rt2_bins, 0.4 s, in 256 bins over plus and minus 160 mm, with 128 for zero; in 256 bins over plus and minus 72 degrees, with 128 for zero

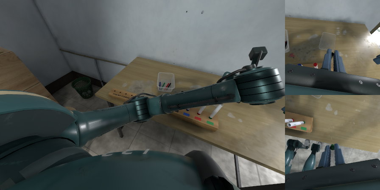R 497 -301 222, -1 0 -100, 44 -90 -1, 12. L 509 -135 240, 80 -20 -57, -24 -97 -1, 8. Base. Camera 101 36 495, 62 31 -72, 45 -89 0

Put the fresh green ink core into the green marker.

0 128 128 128 128 128 128 255 127 125 122 128 128 128 255 128 128 128
